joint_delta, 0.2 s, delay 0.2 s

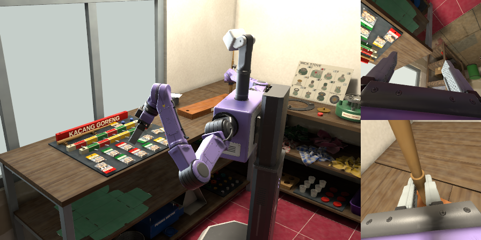R joints 140 96 44 59 19 57 45, 384 -930 913, 22 -85 -47, -97 -25 0, 21. L joints 156 106 71 132 -33 -151 105, 356 444 1032, 47 17 -87, -34 94 0, 94. Torso joints 612. Base. Camera -357 1539 1621, 39 -84 -37, -90 -43 1

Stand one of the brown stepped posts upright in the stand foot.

R493500482498505483526479 B500500500
